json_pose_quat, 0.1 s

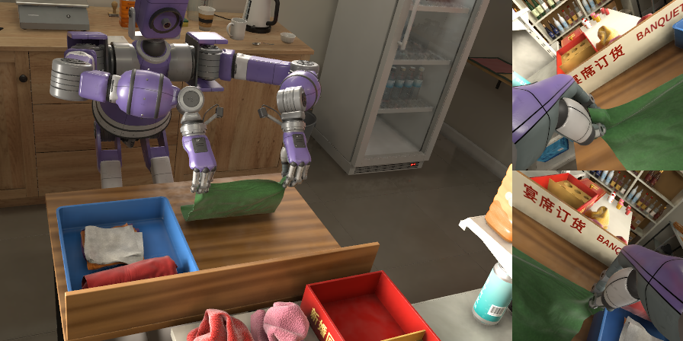R 589 23 168, 0 5 -100, 100 -1 0, 0, tips 14 41 126, 21 49 125, 3 48 126, -13 47 122. L 591 262 162, 0 -5 -100, -100 1 0, 0, tips 16 -44 123, 21 -56 125, 5 -52 124, -12 -50 122. Base. Camera 1634 -404 927, -75 41 -52, 39 91 16
{"right": {"position": [0.589, 0.023, 0.168], "rotation": [0.017, -0.711, -0.703, -0.018], "gripper": 0.000, "thumb": [0.014, 0.041, 0.126], "index": [0.021, 0.049, 0.125], "middle": [0.003, 0.048, 0.126], "ring": [-0.013, 0.047, 0.122]}, "left": {"position": [0.591, 0.262, 0.162], "rotation": [0.019, 0.703, -0.711, 0.018], "gripper": 0.000, "thumb": [0.016, -0.044, 0.123], "index": [0.021, -0.056, 0.125], "middle": [0.005, -0.052, 0.124], "ring": [-0.012, -0.050, 0.122]}, "base": [0.000, 0.000, 0.000]}

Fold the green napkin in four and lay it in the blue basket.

{"right": {"position": [0.608, 0.023, 0.153], "rotation": [0.016, -0.711, -0.703, -0.019], "thumb": [0.017, 0.063, 0.117], "index": [0.020, 0.037, 0.121], "middle": [0.004, 0.041, 0.123]}, "left": {"position": [0.610, 0.262, 0.147], "rotation": [0.018, 0.703, -0.711, 0.019], "thumb": [0.016, -0.054, 0.118], "index": [0.020, -0.046, 0.122], "middle": [0.004, -0.050, 0.123]}}
